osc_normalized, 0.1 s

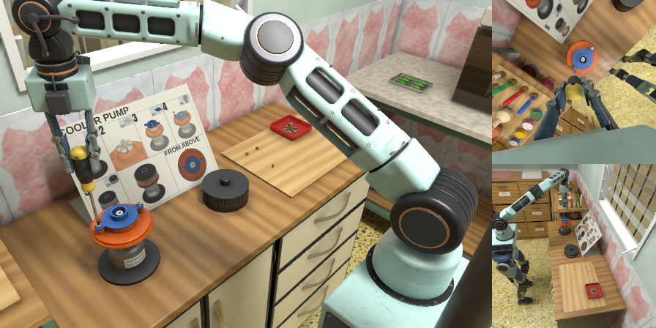R 577 316 1184, 2 0 -100, -59 -81 -1, 32. Base. Camera -81 547 1637, 56 -59 -59, -71 -70 3

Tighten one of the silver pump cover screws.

[0.000, -0.002, 0.006, 0.019, 0.006, -0.326, 0.67, 0.000, 0.000, 0.000]
